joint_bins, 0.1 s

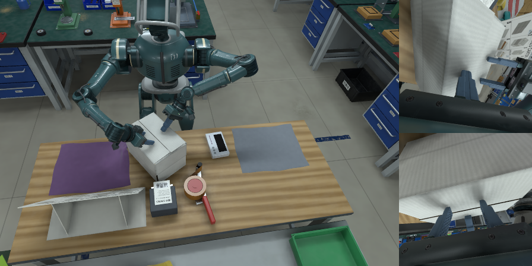R joints 83 28 -73 69 120 -97 -82, 488 -80 211, -40 50 -77, -79 -62 1, 59. L joints 118 35 -118 125 -116 33 146, 436 -3 210, 43 -57 -70, 42 -56 71, 0. Torso joints 373. Base. Camera 1208 51 1167, -61 10 -79, 9 99 5

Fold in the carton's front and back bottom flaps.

133 128 123 126 133 128 127 138 131 129 128 128 133 127 124 1 127 128 128 128
